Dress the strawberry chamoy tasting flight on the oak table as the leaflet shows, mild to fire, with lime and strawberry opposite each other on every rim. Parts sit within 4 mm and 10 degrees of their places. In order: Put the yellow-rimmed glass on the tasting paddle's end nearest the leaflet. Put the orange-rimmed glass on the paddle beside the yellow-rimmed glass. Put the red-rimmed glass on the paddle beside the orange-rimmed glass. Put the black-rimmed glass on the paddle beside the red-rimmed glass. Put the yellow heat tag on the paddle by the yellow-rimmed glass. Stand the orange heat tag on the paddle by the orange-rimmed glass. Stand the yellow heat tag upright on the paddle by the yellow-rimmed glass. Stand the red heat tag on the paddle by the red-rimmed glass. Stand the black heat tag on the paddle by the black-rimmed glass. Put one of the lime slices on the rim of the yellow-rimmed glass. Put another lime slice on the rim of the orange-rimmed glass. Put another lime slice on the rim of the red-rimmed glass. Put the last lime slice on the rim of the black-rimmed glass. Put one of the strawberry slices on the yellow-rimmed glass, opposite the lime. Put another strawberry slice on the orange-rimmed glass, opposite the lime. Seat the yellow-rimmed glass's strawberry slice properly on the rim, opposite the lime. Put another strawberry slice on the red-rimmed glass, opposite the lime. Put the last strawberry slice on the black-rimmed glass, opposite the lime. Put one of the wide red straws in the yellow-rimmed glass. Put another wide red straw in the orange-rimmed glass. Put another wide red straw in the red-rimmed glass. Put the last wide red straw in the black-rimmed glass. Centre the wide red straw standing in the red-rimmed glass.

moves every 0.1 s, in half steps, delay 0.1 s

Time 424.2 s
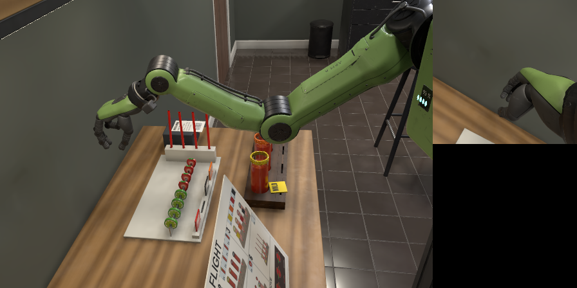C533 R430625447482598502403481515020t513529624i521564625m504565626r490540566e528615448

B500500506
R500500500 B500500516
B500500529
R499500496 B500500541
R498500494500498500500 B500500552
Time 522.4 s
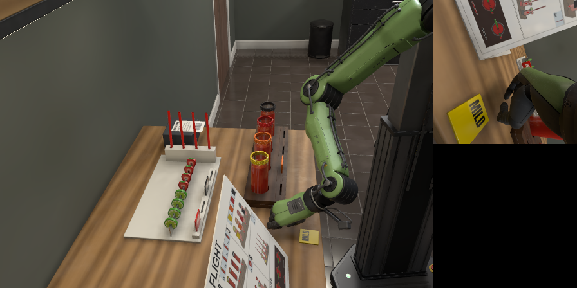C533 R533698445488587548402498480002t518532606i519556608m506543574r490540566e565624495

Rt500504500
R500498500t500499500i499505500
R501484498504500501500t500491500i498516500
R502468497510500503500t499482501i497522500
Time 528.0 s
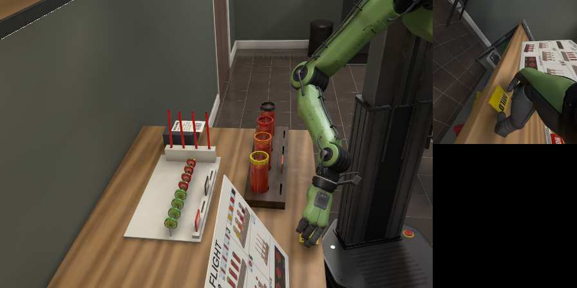C533 R547700437464593509477500403033t516514609i516580610m506544574r490540566e563626524

R500506500499500499500
hold
hold
R500504500
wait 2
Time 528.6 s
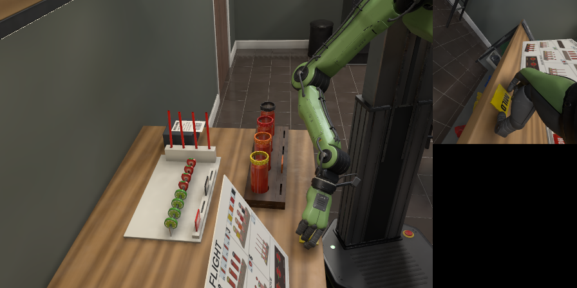C533 R547700436465593508477500403033t516514608i515580609m506544574r490540566e563626524

Rt501504498i501496498
R500506500t501505498i501495498
hold
hold
Rt500503500m500500499r500500499
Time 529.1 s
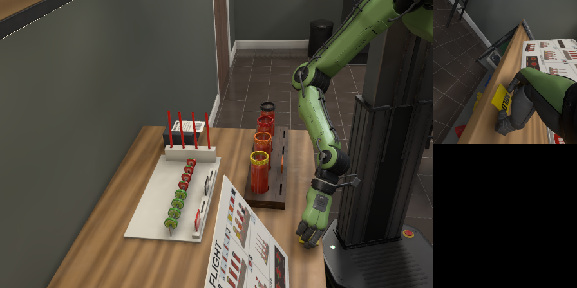C533 R547701436465593508477500403028t516517607i516577607m506544574r490540566e563626524

Rt500505499i501496499m500500497r500500497
hold
R499504501500500500500m500500497r500500497
Rt500504499m500500497r500500497
Rm500500497
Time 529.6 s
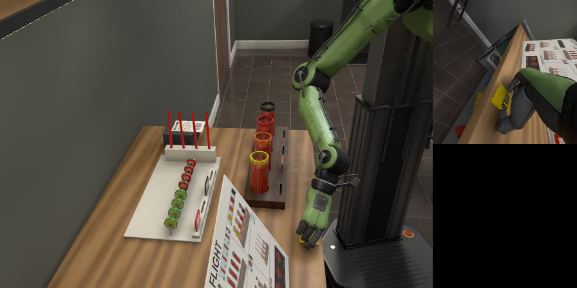C533 R547701437465593508477499403027t516518607i516578607m506544570r490540562e563626524

R500502500m500500497r500500497
hold
Rm500500497r500501498
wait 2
R497498500500504500500m500501498r500501499
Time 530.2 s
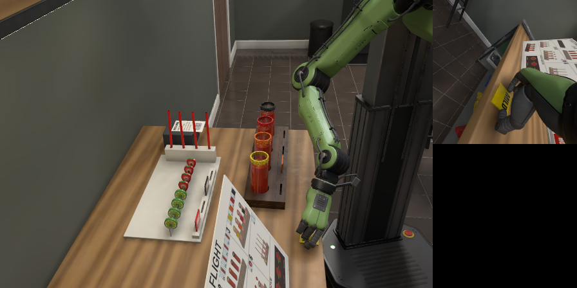C533 R547701437465593508477500403027t516518607i516578607m506544566r490541559e563626524

R494494500501508501500
R490494501501510501500
R486496506500510500500
R480498508500510500500
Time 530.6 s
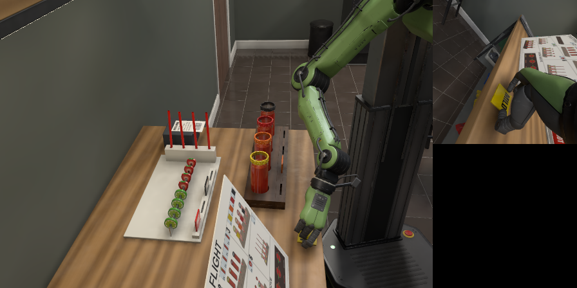C533 R546700437465593510472500404028t516518607i516577607m506545564r490542558e563626523

R476500510500512500500
R473500510500516500500
R472498508500518500500
R470498510500520500500
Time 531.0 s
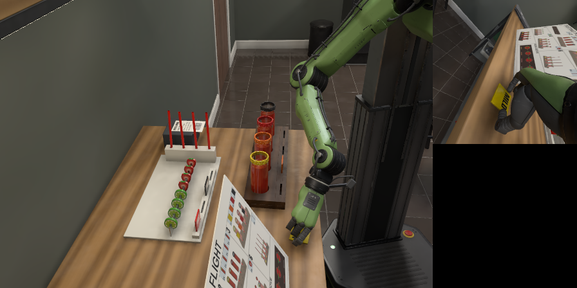C533 R541700439467593514462500407028t516518607i517577607m506545564r490542558e562624523

R470500510500522500500
R473500510500524500500
R474498508501526501500
R476498510501526501500
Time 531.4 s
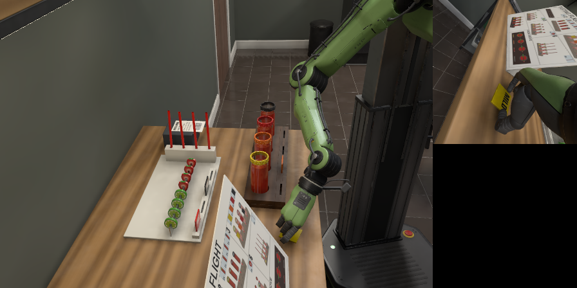C533 R534700442470593520446500416028t516518607i517577607m506545564r490542558e561624521

R479498507500526500500
R480500508500526500500
R482498507500526500500
R483498506500528500500
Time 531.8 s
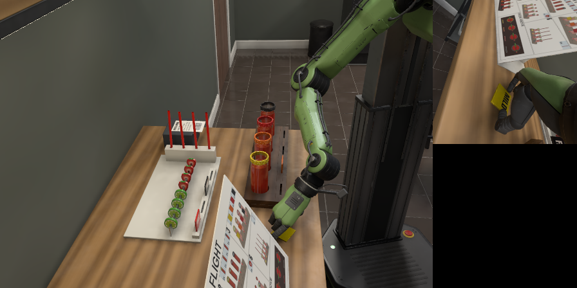C533 R531700443473593524433500426028t516518607i517577607m506545564r490542558e562624518

R484498507500528500500
R486498506500528500500
R486498506501528501500
R487498504500528500500
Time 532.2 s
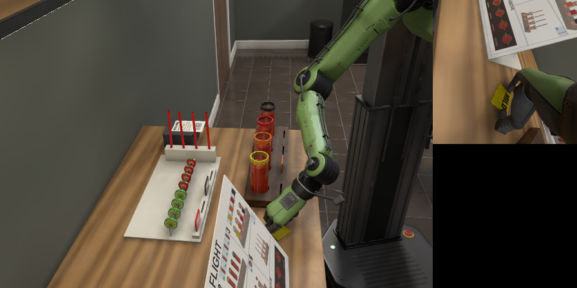C533 R528700444479593529419500441028t516518607i517577607m506545564r490542558e563625515

R490498504500528500500
R490498504500530500500
R491498503500530500500
R493500504500528500500
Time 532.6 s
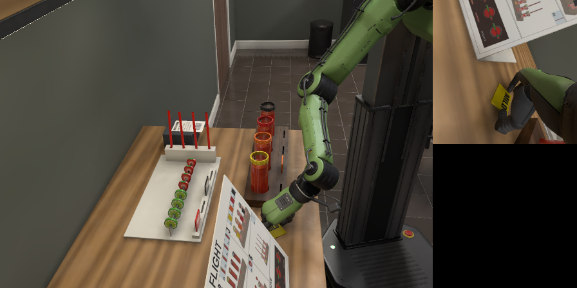C533 R526700445485593533409500459028t516518607i517577607m506545564r490542558e565626509

R493500504500528500500
R493498504501530501500
R494498503500530500500
R496498501500530500500
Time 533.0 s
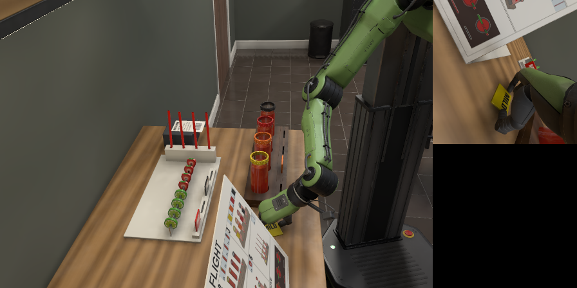C533 R525700446492593535402500479028t516518607i517577607m506545564r490542558e567627503

R496498501500530500500
R496498501500528500500
R499500501500528500500
R497498503500526500500
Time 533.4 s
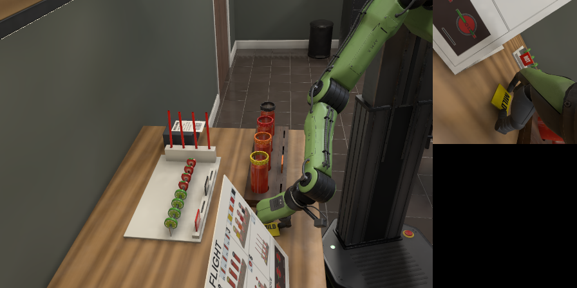C533 R524700446500593536400500500028t516518607i517577607m506545564r490542558e570626496

R497498503500524500500
R494498503500520500500
R496500501500516500500
R497500503500512500500
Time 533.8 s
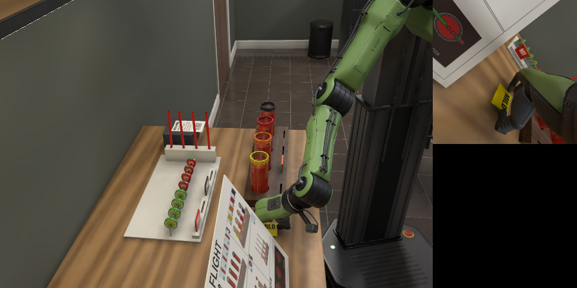C533 R524700447506593536401500516028t516518607i517577607m506545564r490542558e572625490

R500502503
R500502500500502500500
hold
hold
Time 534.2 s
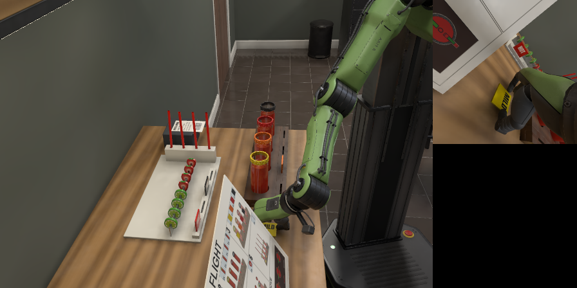C533 R524700447507593535402500520028t516518607i516577607m506545564r490542558e572624487

Rt501503499i500496499
Rt500501500i500499500
Rt500499500i500501500
Rt499498500i500502502
Rt499497501i499503503
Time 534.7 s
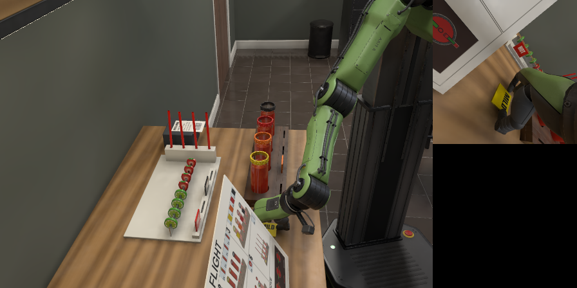C533 R524701447507593535402500520028t516518607i516578607m506545564r490542558e572624487

Rt499497502i499502502m500500502r500500501
Ri500501501
hold
hold
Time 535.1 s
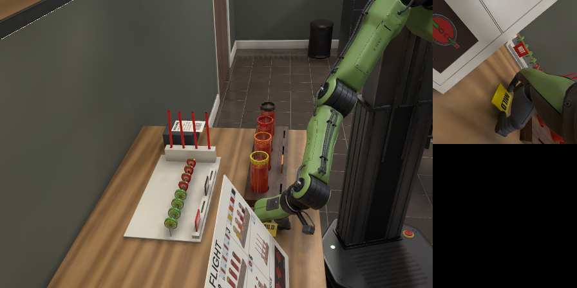C533 R524700447507593535402500520032t515515608i516579609m506545566r490542559e572624487

hold
R500482500506500500500i500501501
R503464497510500499500
R517464489507492499500m500499503r500499503
R540478480501484499500i500500499m500499505r500499505
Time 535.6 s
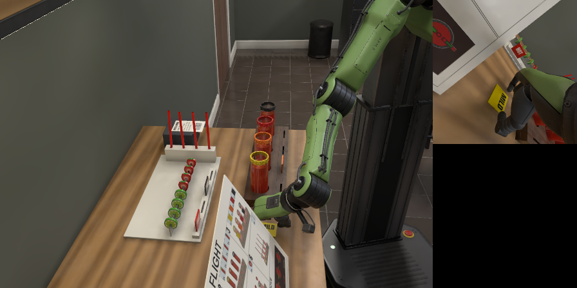C533 R524697447507592538402500520033t515515609i516580610m506545566r490542559e571623487

R564492479494476497500m500500505r500499505
R579500478489472497500m500500505r500499504
R586504482484470496500
R588502486482470493500
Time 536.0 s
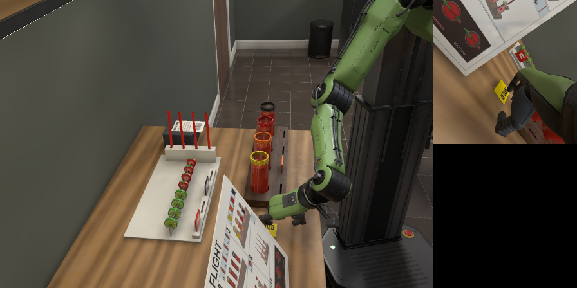C533 R535694443503593536400501505032t515515609i516580609m506544572r490541564e572627495

R585500489482470493500m500500501r500500501
R583500491482470490500
R582496495482470490500
R581492496480470489500
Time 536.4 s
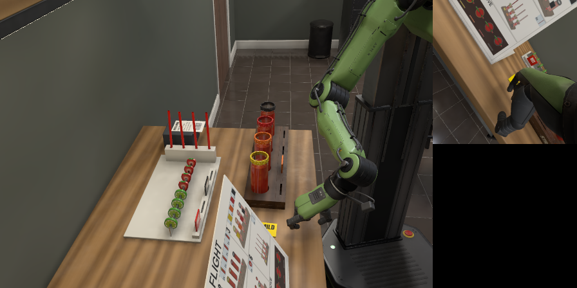C533 R552694440501597524402506482032t515515609i516580609m506544574r490540566e573632507

R579490498477472489500
R579488498479472487500
R579484500479472487500
R579482503479472487500
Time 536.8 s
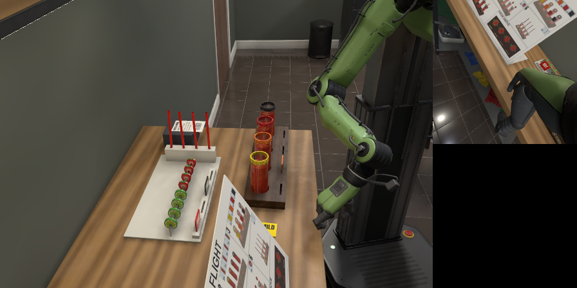C533 R570691439506599508409509459032t515515609i516580609m506544574r490540566e574634520

R579480506479474484500
R581480508479474484500
R582478509479472484500
R582476512479472484500
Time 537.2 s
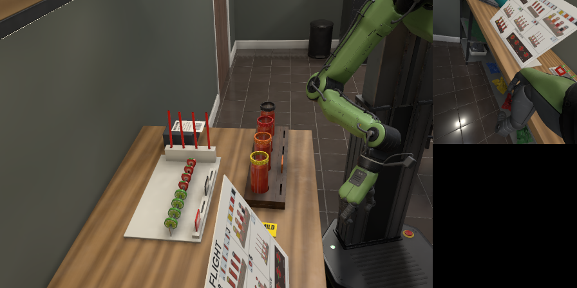C533 R584687440514599497418510443032t515515609i516580609m506544574r490540566e575635527

R582474515479474484500
R582474515479474484500
R582474517479474484500
R581472519479474484500
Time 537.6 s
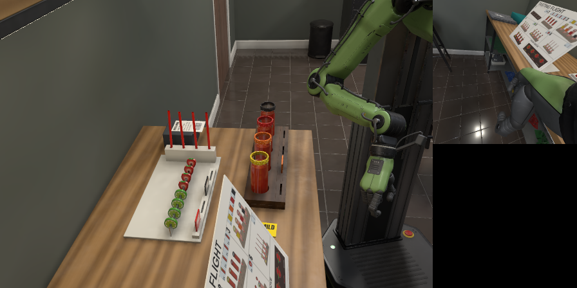C533 R601682442526595486432508427032t515515609i516580609m506544574r490540566e578635537

R575470519479478487500
R566470516479480487500
R554472514480484489500
R541478513484488493500
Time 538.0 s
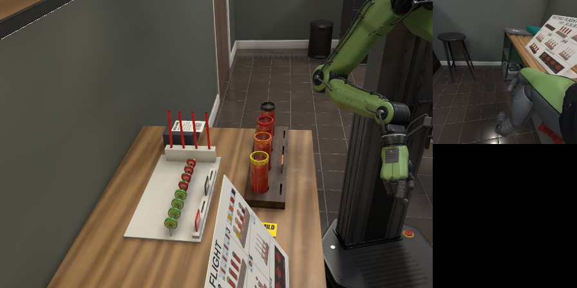C533 R618674445539589476447501415032t515515609i516580609m506544574r490540566e585635548

R523488509492494494500
hold
R501500501
R501500501500500500500
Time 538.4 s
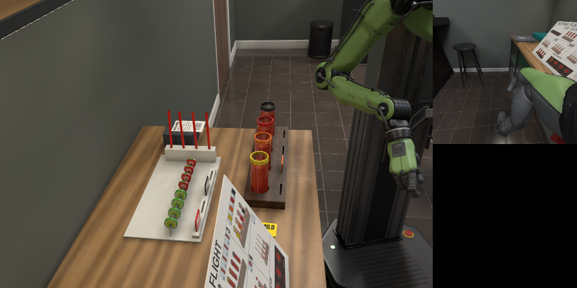C533 R622672446543586473450498413032t515515609i516580609m506544574r490540566e587635550

R501500501
B505500495
B513500487
B524500477
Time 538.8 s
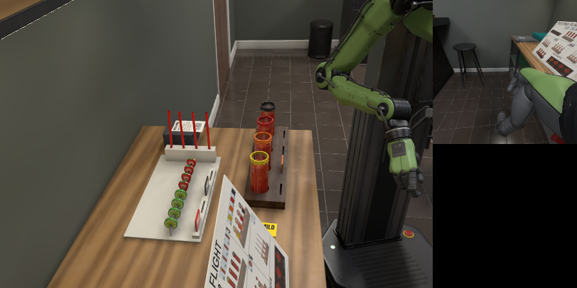C533 R622672446543586473450498413032t515515609i516580609m506544574r490540566e587635550

B534499468
R498502496 B543498458
B550498451
B557497446
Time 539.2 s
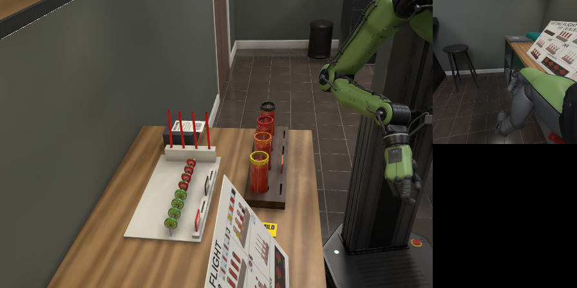C533 R613672435540586469441498419032t515515609i516580609m506544574r490540566e589635541

B563497439
R500502497 B568496434
B571496432
B573495430
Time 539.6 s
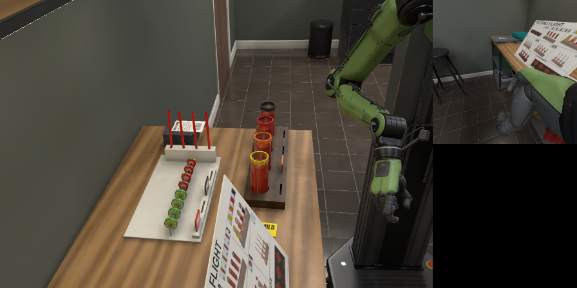C533 R596672419534586462428498431032t515515609i516580609m506544574r490540566e592635527

B573495430
B571495432
B568496436
B564496440
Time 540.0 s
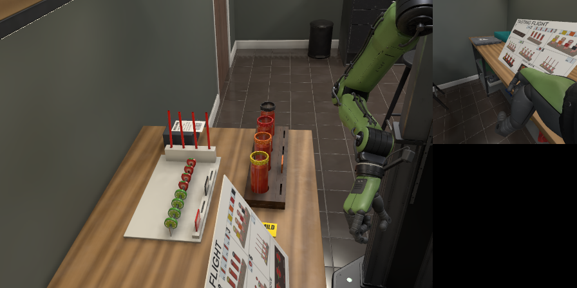C533 R577672406526586457417498445032t515515609i516580609m506544574r490540566e592635515

B559497444
B553497450
B544498458
B535498467
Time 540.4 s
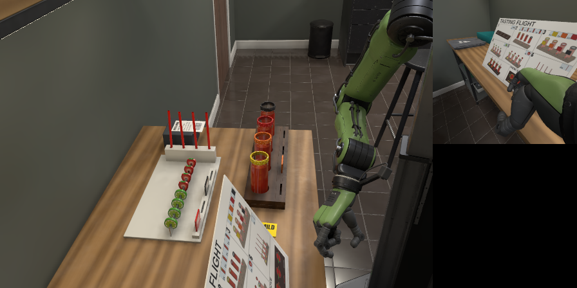C533 R557672396519586453409498459032t515515609i516580609m506544574r490540566e589635502

R502498502 B526499476
B517499486
R502498500 B507499493
B501499490
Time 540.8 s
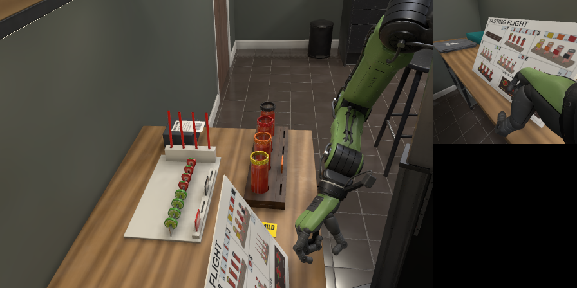C533 R546672393515586452406498466032t515515609i516580609m506544574r490540566e587635495

B499499477
B499499460
R498500502 B499499447
B500499437
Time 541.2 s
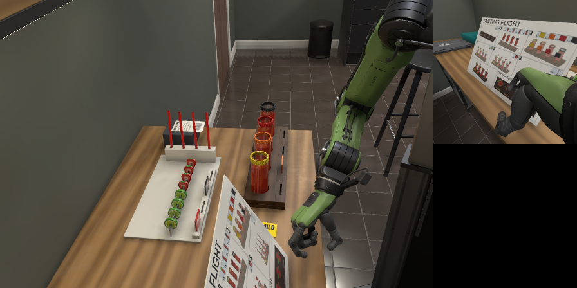C533 R544672398513586451404498471032t515515609i516580609m506544574r490540566e590635498

R500500502 B500499429
B500499424
B500499422
B500499424
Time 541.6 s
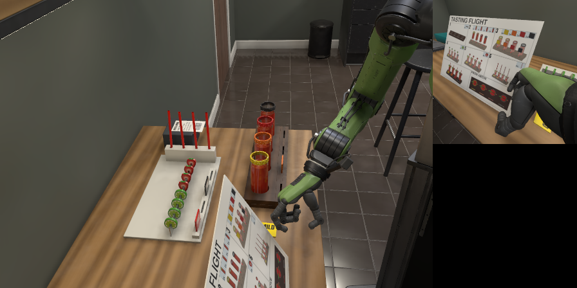C533 R537672418503586449400498491032t515515609i516580609m506544574r490540566e601635507

B500499430
B499499439
B499499449
B499499461
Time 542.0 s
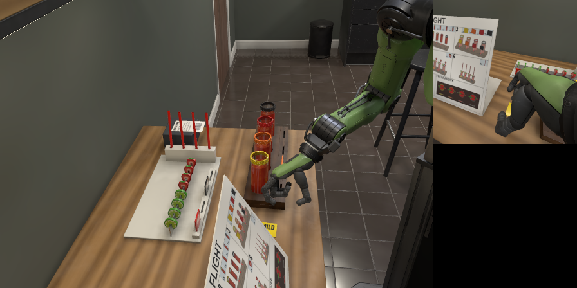C533 R533672439493586450401498511032t515515609i516580609m506544574r490540566e615635513

R499500498 B500499476
hold
R498500496
hold
